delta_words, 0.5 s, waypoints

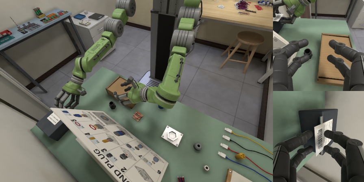R -426 546 321, -47 53 -71, -29 -85 -44, 22, tips 19 -19 147, 18 19 146, -18 19 147, -18 -19 147. L -113 484 366, -75 47 46, 52 0 85, 40, tips 18 28 147, 18 -28 147, -18 -28 146, -18 28 146. Base. Camera 626, -6 80 60, 100 8 0

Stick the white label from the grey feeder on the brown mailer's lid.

R away 1 tipaway 0 close 19t500510500i500491501m500490500r500509501 L right 0 open 1t500500500i500499501m500500500r500500500 B500500500
